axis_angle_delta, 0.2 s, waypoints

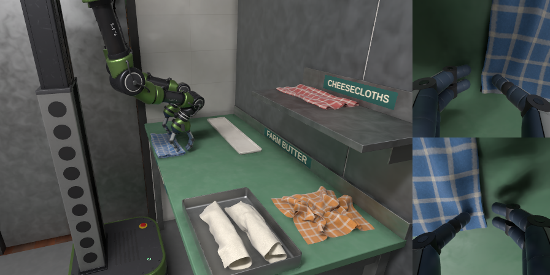R 371 -66 826, 3 0 -100, 100 0 3, 30, tips 0 -24 145, 12 23 146, -12 23 146. L 377 166 826, 3 0 -100, -100 0 -3, 30, tips 0 24 146, 12 -23 147, -12 -23 146. Base. Camera 103 -1269 1393, 28 88 -39, 95 -31 -1

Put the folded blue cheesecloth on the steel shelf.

right position: -0.3 0.0 1.0; rotation: 0.16 -0.99 0.00 1.9; gripper: 3.1; thumb: 0.0 -0.1 0.0; index: 0.0 0.0 0.0; middle: 0.0 0.1 0.0
left position: -0.3 -0.1 0.9; rotation: -0.08 -1.00 0.00 1.6; gripper: 3.2; thumb: 0.0 0.1 0.0; index: 0.0 -0.1 0.0; middle: 0.0 -0.1 0.0
base: 0.0 0.0 0.0
